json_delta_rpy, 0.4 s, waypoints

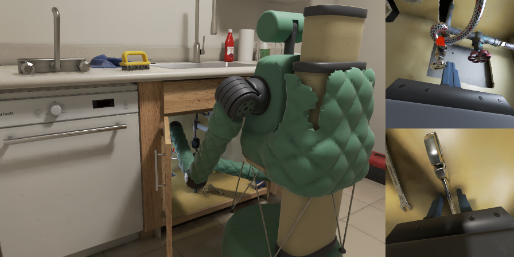R 650 36 14, -7 -2 -100, -20 98 -1, 34. L 964 103 233, 62 1 -79, 1 100 2, 0. Base. Camera -735 932 906, 82 -50 -28, -52 -85 1

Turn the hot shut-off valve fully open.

{"right": {"position": {"x": -0.2, "y": -0.1, "z": 0.1}, "rotation": {"roll": 0.3, "pitch": 0.0, "yaw": 0.2}}, "left": {"position": {"x": -23.2, "y": -9.3, "z": 0.0}, "rotation": {"roll": 0.0, "pitch": 0.2, "yaw": -0.4}}, "base": {"forward": -0.1, "left": -0.2, "turn_left": -0.1}}
